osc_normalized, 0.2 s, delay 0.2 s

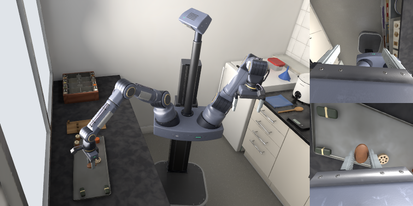R 443 -578 91, 0 0 -100, -79 -61 0, 37. L 428 208 517, 0 0 -100, 0 -100 0, 110. Base. Camera 1508 -253 1248, -83 1 -56, -2 100 5

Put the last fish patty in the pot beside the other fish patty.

[-0.347, -0.092, 0.028, -0.001, -0.004, -0.078, 0.35, 0.000, 0.000, 0.000, 0.000, 0.000, 0.000, -1.00, 0.000, 0.000, 0.000]
